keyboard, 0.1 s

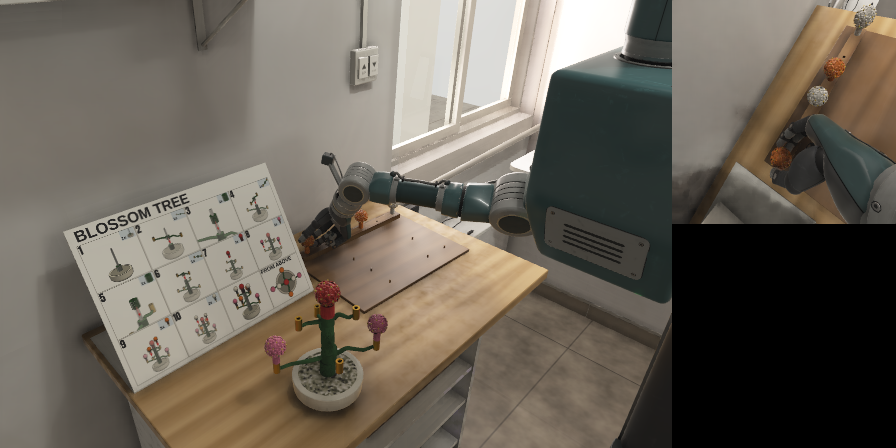R -62 644 1037, -75 65 -10, 41 57 71, 30, tips 15 24 124, 24 70 125, 7 69 125, -10 40 64, -21 40 58. Camera 703, 0 50 87, 100 -1 0

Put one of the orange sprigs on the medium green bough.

> x16 ring 0 -1 -1
